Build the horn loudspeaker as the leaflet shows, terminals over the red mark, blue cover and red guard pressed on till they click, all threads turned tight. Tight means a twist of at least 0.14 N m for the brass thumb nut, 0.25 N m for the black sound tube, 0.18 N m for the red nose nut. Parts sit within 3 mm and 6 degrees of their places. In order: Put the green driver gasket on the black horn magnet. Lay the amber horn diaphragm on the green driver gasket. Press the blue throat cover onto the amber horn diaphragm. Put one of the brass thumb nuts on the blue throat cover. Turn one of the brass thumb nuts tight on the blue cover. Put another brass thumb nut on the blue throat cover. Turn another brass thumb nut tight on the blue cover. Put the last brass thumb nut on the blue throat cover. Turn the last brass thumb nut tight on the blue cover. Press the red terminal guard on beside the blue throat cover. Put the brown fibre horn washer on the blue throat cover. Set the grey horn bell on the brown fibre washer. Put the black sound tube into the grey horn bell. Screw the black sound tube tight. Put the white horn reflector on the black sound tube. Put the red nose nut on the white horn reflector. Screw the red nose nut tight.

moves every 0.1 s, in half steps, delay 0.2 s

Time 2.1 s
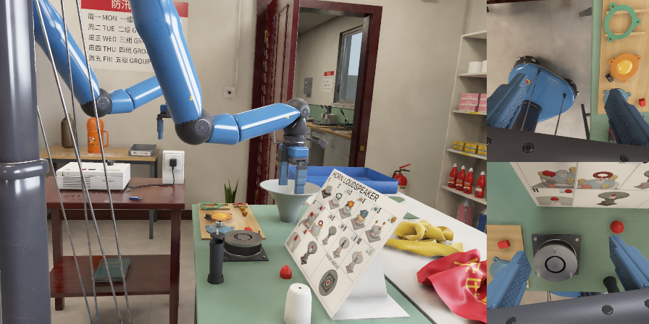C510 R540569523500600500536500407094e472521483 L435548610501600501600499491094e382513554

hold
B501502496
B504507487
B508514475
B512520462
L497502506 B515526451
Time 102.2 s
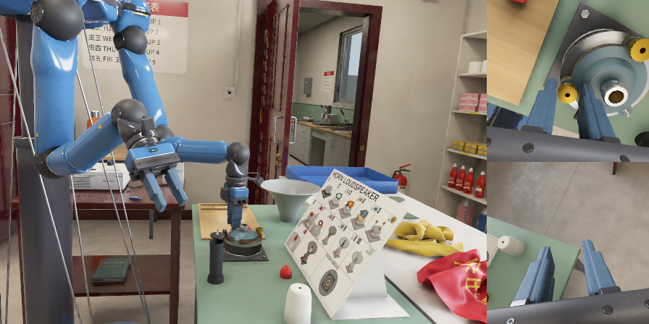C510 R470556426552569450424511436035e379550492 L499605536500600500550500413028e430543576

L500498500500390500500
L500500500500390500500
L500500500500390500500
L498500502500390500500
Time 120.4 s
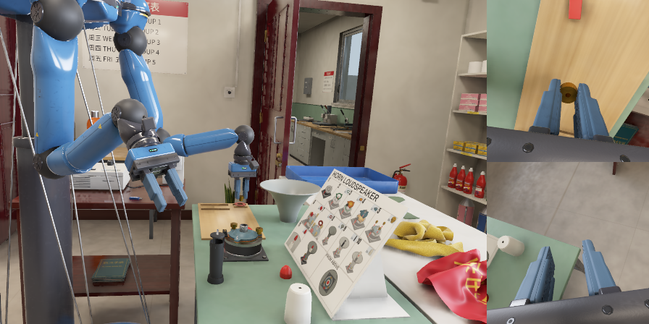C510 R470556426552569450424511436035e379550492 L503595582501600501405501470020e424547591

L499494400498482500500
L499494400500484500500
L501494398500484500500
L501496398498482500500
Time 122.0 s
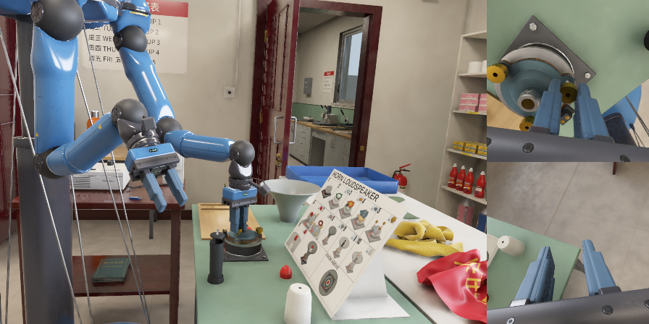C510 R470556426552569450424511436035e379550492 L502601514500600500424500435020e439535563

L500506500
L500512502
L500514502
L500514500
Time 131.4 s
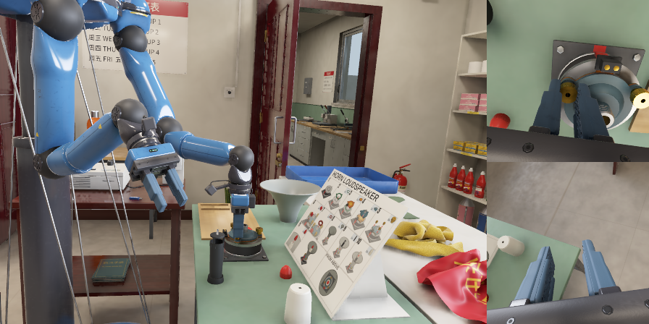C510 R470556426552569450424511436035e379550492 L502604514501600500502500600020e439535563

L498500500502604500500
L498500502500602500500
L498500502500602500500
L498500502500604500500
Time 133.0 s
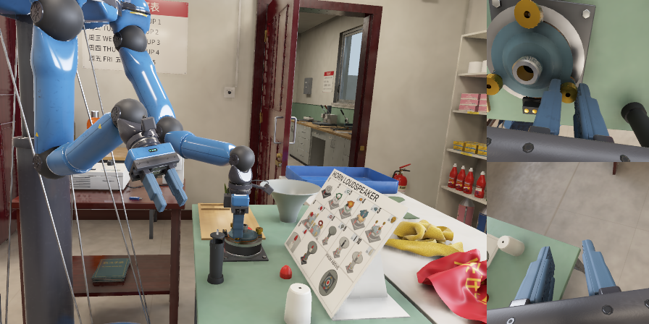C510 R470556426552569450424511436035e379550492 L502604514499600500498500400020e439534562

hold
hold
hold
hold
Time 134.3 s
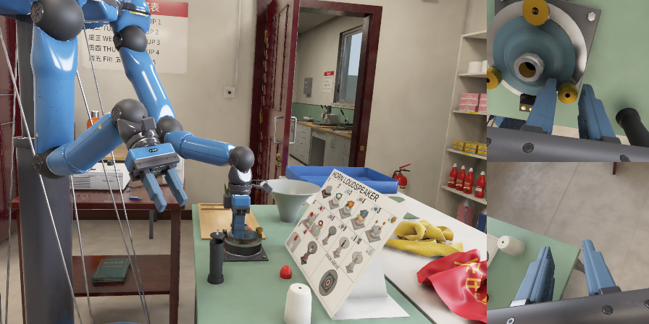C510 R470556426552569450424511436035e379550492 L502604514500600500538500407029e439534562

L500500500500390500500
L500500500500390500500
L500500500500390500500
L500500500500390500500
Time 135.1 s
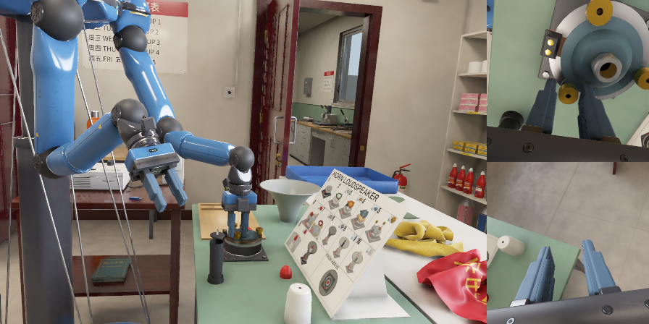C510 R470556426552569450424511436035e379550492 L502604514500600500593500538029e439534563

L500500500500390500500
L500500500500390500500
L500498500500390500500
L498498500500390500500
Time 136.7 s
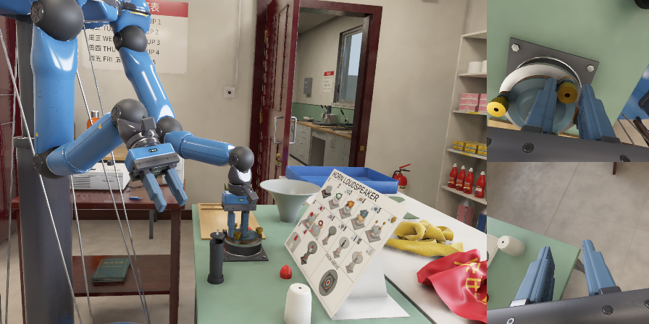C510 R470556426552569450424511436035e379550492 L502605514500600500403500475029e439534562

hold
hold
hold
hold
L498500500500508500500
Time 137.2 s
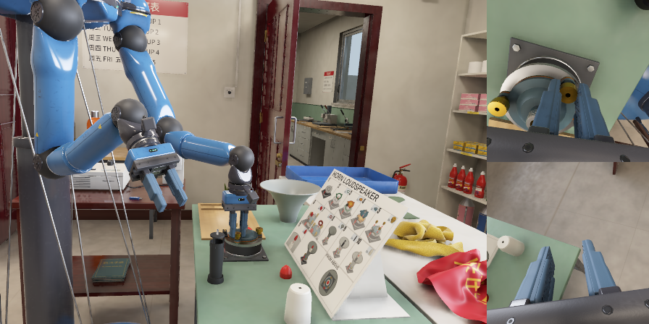C510 R470556426552569450424511436035e379550492 L502604514500600500403500475020e439534562

L498500500500544500500
L498500500500582500500
L498500500500598500500
L498500500500602500500
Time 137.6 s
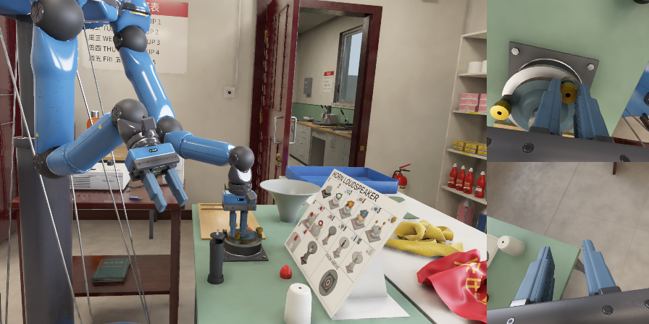C510 R470556426552569450424511436035e379550492 L502604514500600500401500489019e439534563

L498500500500602500500
L498500500500602500500
L498500500500604500500
L498500500500602500500
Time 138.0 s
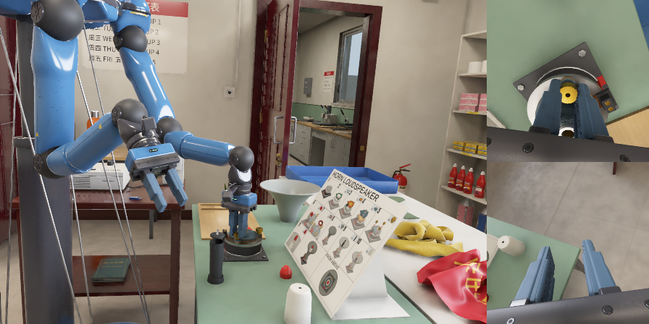C510 R470556426552569450424511436035e379550492 L502604514501600500420500560019e439535563

L498500500500602500500
L498500500500602500500
L498500500500602500500
L498500500500602500500
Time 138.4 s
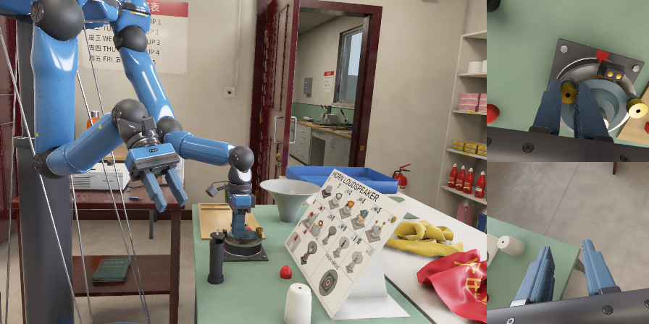C510 R470556426552569450424511436035e379550492 L502604514501600500486500599019e439535563

L498500500500602500500
L498500500502602500500
L498500500502602500500
L498500500500602500500
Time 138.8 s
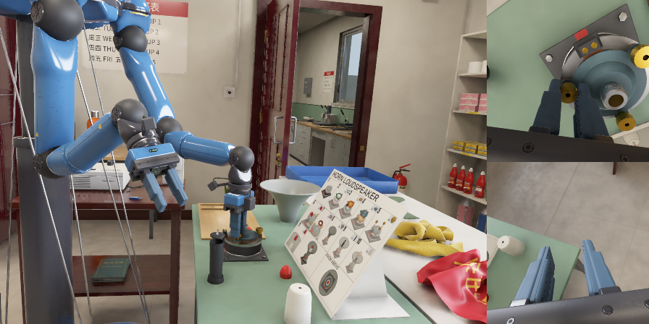C510 R470556426552569450424511436035e379550492 L502604514500600499559500581019e439535563

L498500500500602500500
L498500500500602500500
L498500500500602500500
L498500500500602500500
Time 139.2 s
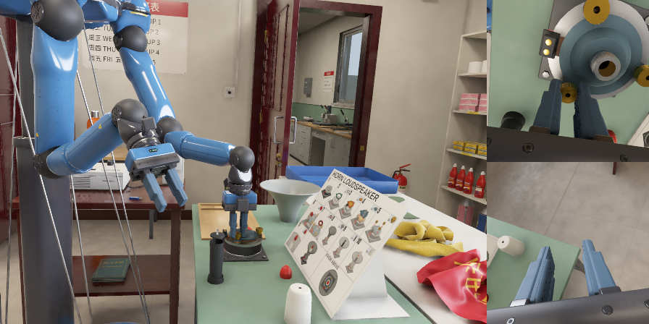C510 R470556426552569450424511436035e379550492 L502604514500600500599500516019e439534563

L498500500500602500500
L498500500500604500500
L498500500500602500500
L498500500500602500500
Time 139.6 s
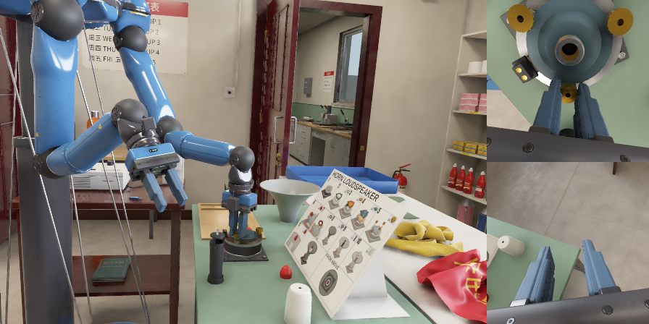C510 R470556426552569450424511436035e379550492 L502605514500600500582500442019e439534563

L498500500500602500500
L498500500500602500500
L498500500500604500500
L498500500500596500510
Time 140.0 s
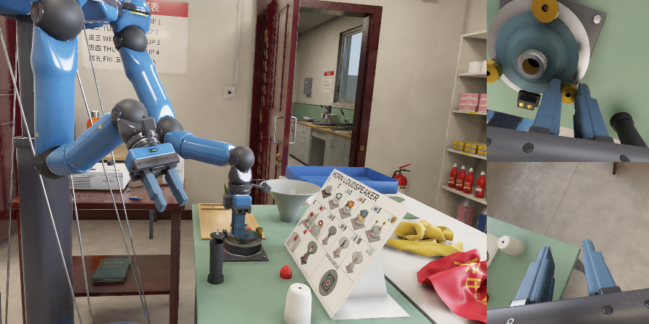C510 R470556426552569450424511436035e379550492 L502605514500600500518500402019e439534562

L498500500500558500509
L498500500500520500500
hold
hold
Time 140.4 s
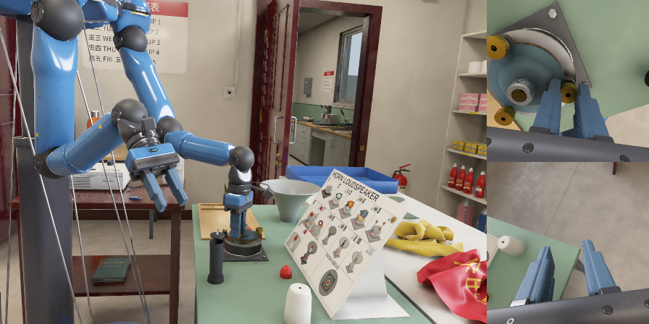C510 R470556426552569450424511436035e379550492 L502605514500600500454500411023e439534563

hold
hold
hold
L502500500500454500500
L500500500500408500500
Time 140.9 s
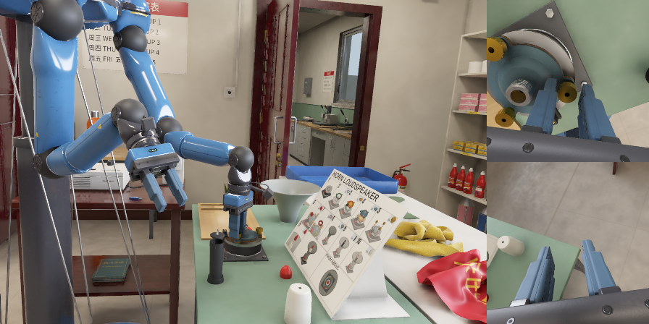C510 R470556426552569450424511436035e378550492 L502605514500600500454500411028e439534562

L500498500500392500500
L500500500500390500500
L500500500500390500500
L500500500500390500500
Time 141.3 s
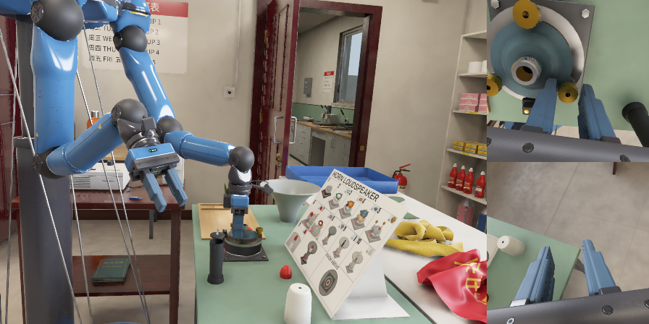C510 R470556426552569450424511436035e379550492 L502605514500600500517500402028e439534562

L500498500500390500500
L500498500500390500500
L498500502500390500500
L498500502500390500500
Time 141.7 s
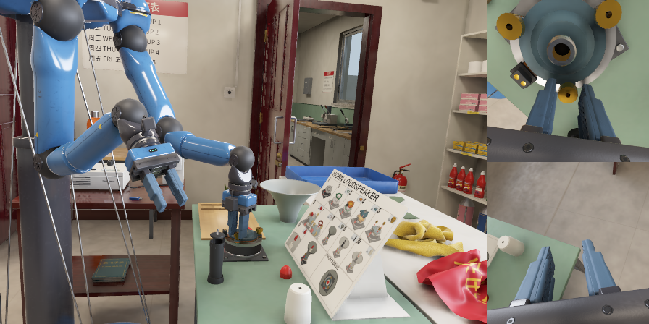C510 R470556426552569450424511436035e379550492 L502605514500600500585500447028e439534562

L500500500500390500500
L500500500500390500500
L500500500500388500500
L500498500500388500500
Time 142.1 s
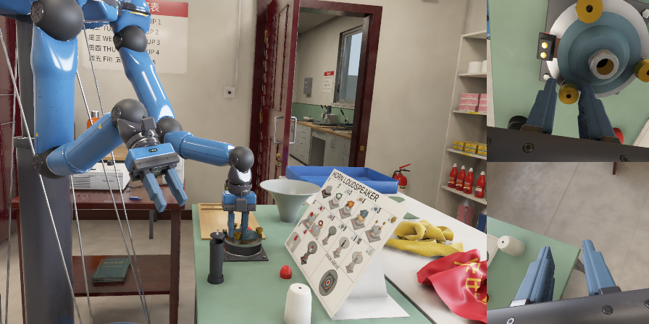C510 R470556426552569450424511436035e379550492 L502605514500600500596500527028e439534563

L500498500500390500500
L500500500500390500500
L500500500500392500500
L500498500500390500500
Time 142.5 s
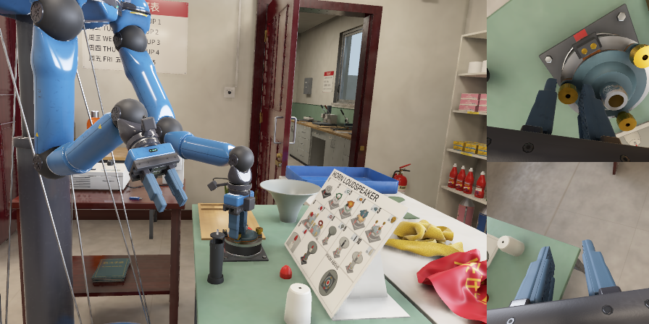C510 R470556426552569450424511436035e379550492 L502605514500600500544500590028e439534563

L500500500500390500500
L500500500500390500500
L500500500500390500500
L500500500500390500500
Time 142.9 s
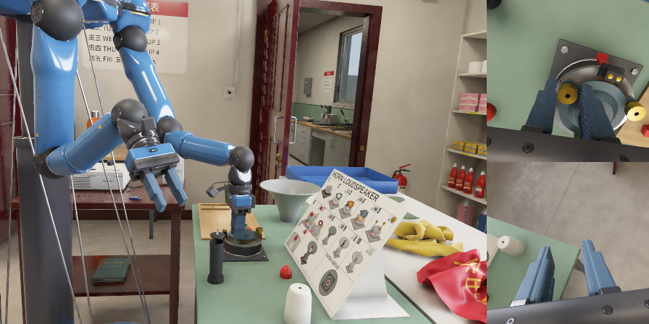C510 R470556426552569450424511436035e379550492 L502605514500600500463500593028e439534562

L500500500500390500500
L500498500500390498500
L500498500500390498500
L498500500500398500500
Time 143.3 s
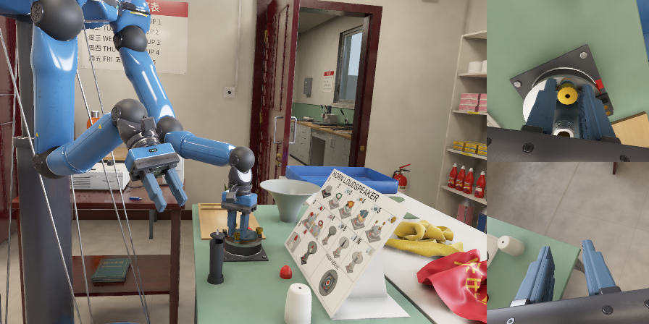C510 R470556426552569450424511436035e379550492 L502605514500600501403500524028e439534562

L498500502500436500500
hold
L500500500
L500500500500500500481
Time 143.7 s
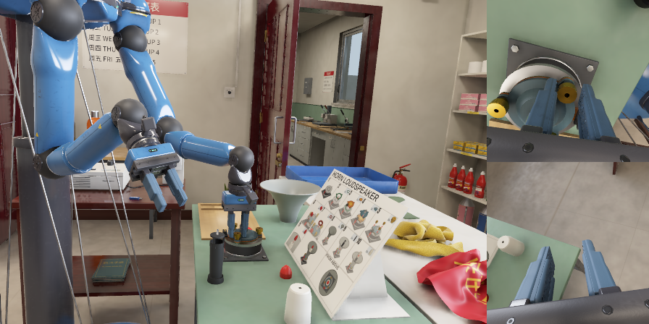C510 R470556426552569450424511436035e379550492 L502605514500600501403500476028e439534562

hold
hold
hold
hold
hold
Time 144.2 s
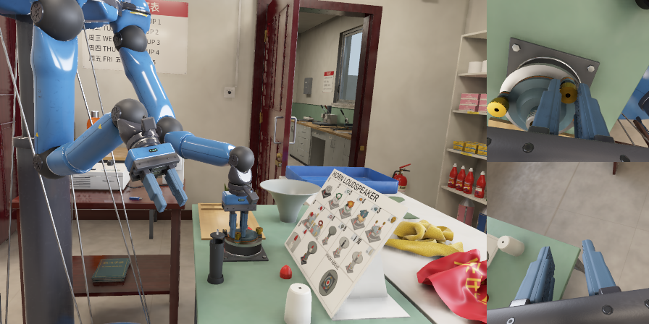C510 R470556426552569450424511436035e379550492 L502605514500600501403500475020e439534562

L498500500500508500500
L498500500500548500500
L498500500500588500500
L498500500500606500500
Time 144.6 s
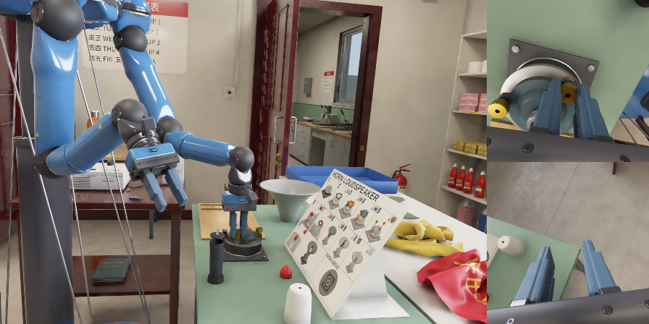C510 R470556426552569450424511436035e379550492 L502605514500600501402500482019e439534562

L498500500500610500500
L498500500500612500500
L498500500500612502500
L498500500500612502500
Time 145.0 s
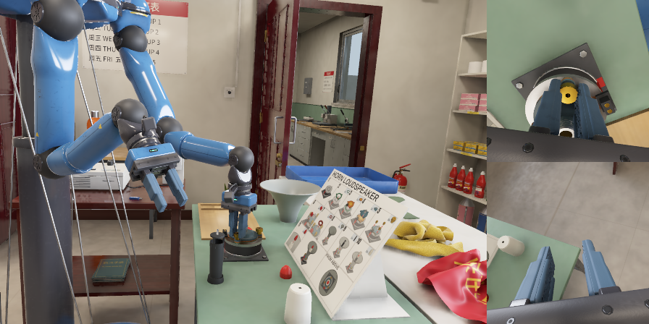C510 R470556426552569450424511436035e379550492 L502605514501600500418500557019e439534563

L498500500500612500500
L498500500500610500500
L498500500500610500500
L498500500500610500500
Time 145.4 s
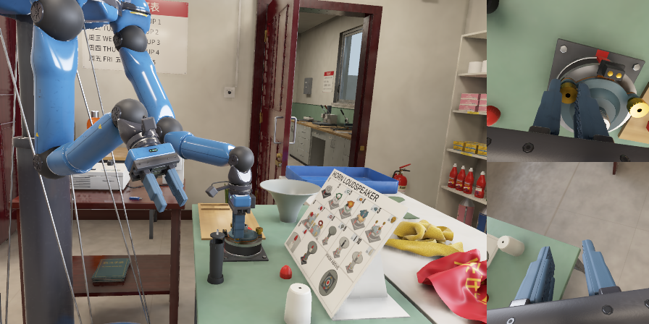C510 R470556426552569450424511436035e379550492 L502605514501600500489500599019e439534563

L498500500500610500500
L498500500500610500500
L498500500500610500500
L498500500500610500500
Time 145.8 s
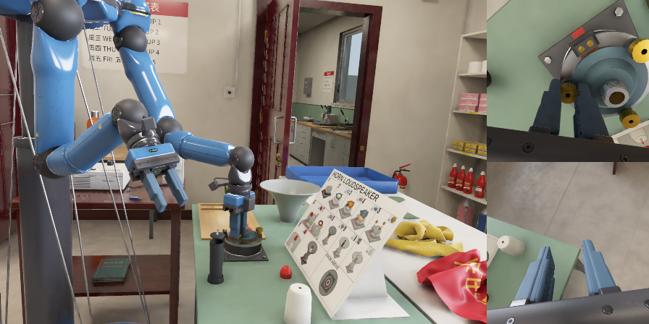C510 R470556426552569450424511436035e379550492 L502605514500600499573500568019e439534563

L498500502502610500500
L498500502500610500500
L498500502500610500500
L498500500500610500500
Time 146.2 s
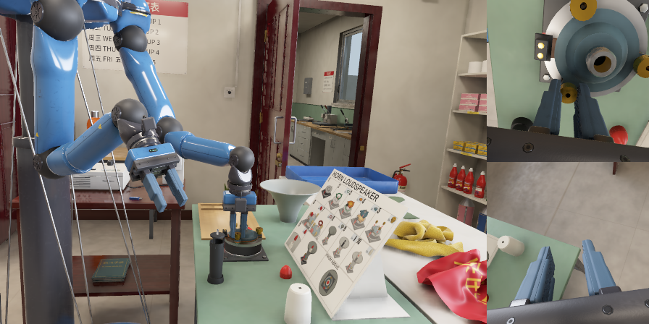C510 R470556426552569450424511436035e379550492 L502605514500600499600500491019e439534563

L498500500500610500500
L498500500500610500500
L498500500500610500500
L498500500500610500500
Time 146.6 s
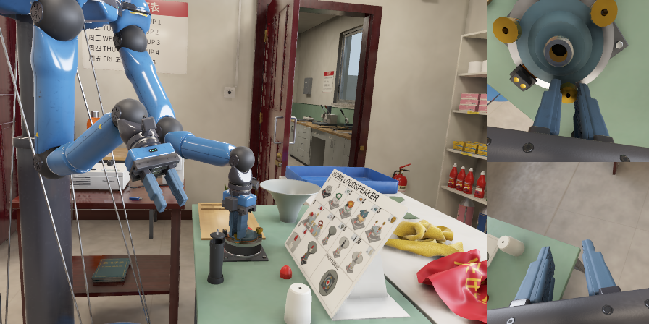C510 R470556426552569450424511436035e379550492 L502605514500600500568500427019e439534563

L500500500500610500500
L500500500500610500500
L500500500500604500510
L500500500500564500509
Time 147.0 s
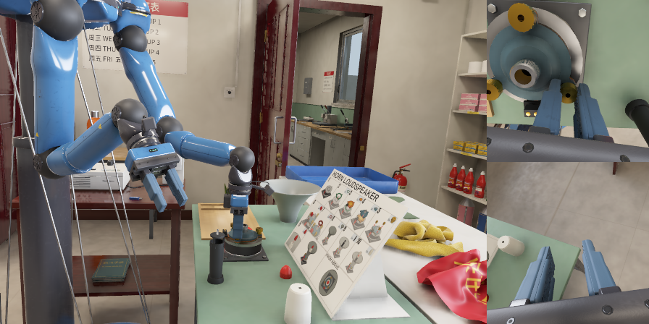C510 R470556426552569450424511436035e379550492 L502605514500600500491500400019e439534562

L498500500500522500500
hold
L500498500
hold
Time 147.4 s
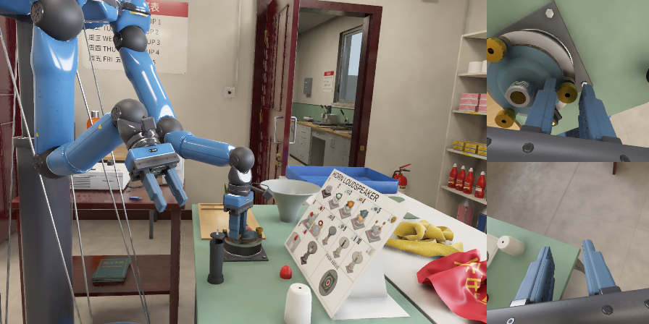C510 R470556426552569450424511436035e378550492 L502605514500600500453500411028e439534562

hold
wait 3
L500500500500456500500
L500500500500414500500
L500500500500400500500
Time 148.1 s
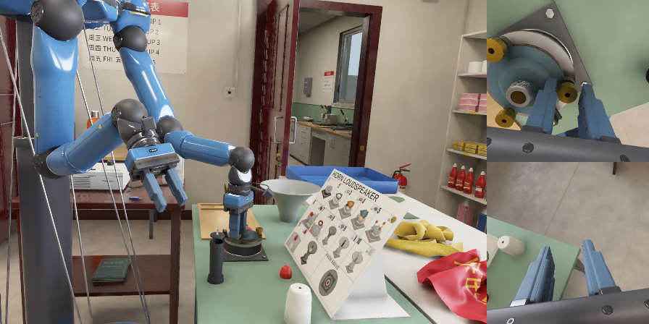C510 R470556426552569450424511436035e379550492 L502605514500600500458500409028e439534562

L500498500500398500500
L500498500500398500500
L500500500500398500500
L500500502500398500500
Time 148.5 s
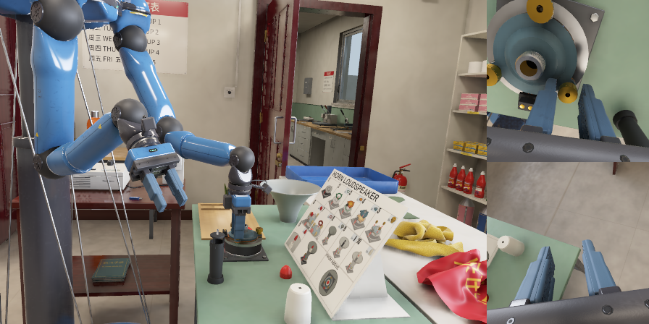C510 R470556426552569450424511436035e379550492 L502605514499600500532500405028e439534562

L500500502500398500500
L498500500500398500500
L498500500500398500500
L500500500500398500500
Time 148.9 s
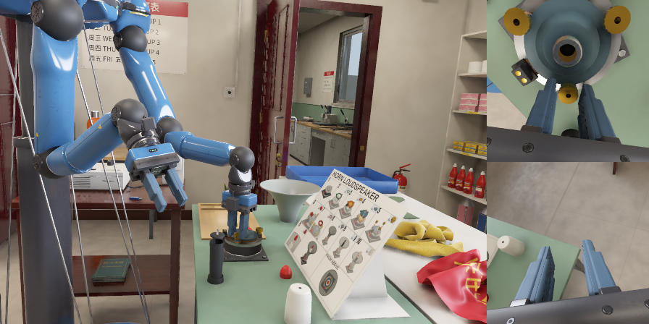C510 R470556426552569450424511436035e379550492 L502605514500600500593500464028e439534563

L500498500500398500500
L500498500500398500500
L500500500500398500500
L500500500500398500500
